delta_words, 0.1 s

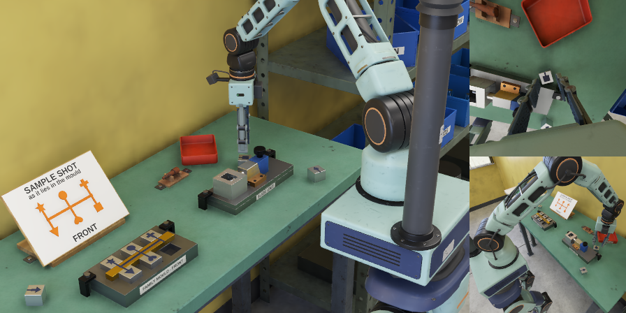R 0 910 1776, 0 100 0, 11 0 99, 41. Base. Camera 987, -1 47 88, 100 3 0

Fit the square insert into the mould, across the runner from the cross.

R down 6 near 1 ccw 1
